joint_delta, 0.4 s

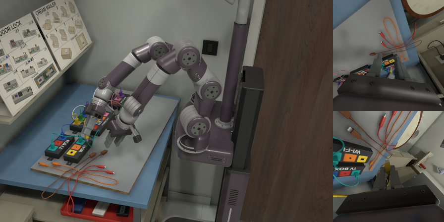R joints -29 40 16 77 70 31 -66, 523 193 176, 21 67 -71, -66 63 40, 15. L joints 23 -12 36 121 48 20 -110, 382 262 193, 42 -9 -90, 64 73 23, 36. Torso joints 748. Base. Camera -16 1422 1074, 13 -85 -51, -98 -19 6

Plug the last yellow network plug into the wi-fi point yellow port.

R463587370472108457953495 L466577332611322457854500 B500500500
